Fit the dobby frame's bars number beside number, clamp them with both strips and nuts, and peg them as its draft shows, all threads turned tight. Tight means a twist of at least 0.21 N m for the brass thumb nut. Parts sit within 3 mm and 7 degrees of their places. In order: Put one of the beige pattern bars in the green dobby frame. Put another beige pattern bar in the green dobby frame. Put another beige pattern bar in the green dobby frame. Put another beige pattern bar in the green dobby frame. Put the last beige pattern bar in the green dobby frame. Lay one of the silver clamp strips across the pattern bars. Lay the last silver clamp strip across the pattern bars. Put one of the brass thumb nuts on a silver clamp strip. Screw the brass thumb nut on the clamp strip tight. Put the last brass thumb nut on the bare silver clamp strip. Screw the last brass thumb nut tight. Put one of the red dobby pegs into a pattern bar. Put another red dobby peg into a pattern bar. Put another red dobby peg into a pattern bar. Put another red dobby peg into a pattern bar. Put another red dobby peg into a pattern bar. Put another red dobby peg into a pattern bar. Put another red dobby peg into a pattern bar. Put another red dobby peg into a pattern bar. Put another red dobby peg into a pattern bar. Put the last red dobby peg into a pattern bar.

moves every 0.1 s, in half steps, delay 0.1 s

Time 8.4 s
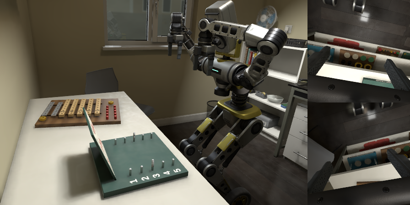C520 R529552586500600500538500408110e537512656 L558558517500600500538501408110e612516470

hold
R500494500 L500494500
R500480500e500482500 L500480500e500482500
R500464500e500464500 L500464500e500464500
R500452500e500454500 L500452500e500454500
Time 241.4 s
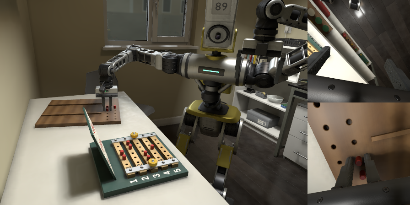C520 R439617524500600500402500480020e468549589 L585544431499600500590501457110e655507439

hold
hold
R500496500
R500474500
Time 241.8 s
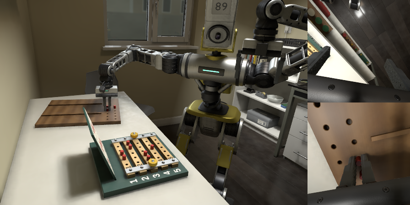C520 R439616524500600500402500480011e468549589 L585544431499600500590501457110e655507439

R501448496
R509424486
R520414472502498500500
R537436444502496500500
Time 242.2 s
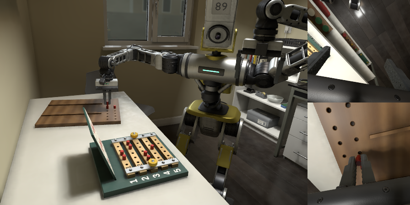C520 R441602521500600500402500479011e468549588 L585544431499600500590501457110e655507439

R552470419500494500500
R561492405500494500500
R564500403500494500500
R564502403500494500500
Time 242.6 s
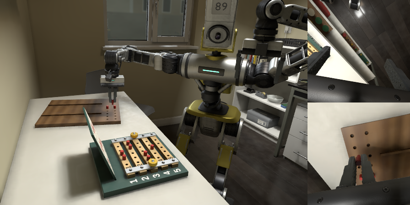C520 R453598502499600500403499475011e457550574 L585544431499600500590500457110e655507439

R564502403498494498500
R564502403498494498500
R563502405498494500500e468506385
R563500405500492500500e477502380
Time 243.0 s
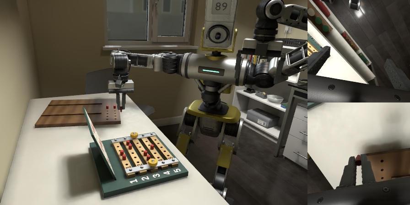C520 R467598482500600500404500471011e448552551 L585544431499600500590500457110e655506439

R563500405500492500500e487500379
R561502405500494500500
R562502403498494500500
R564500403498494500500
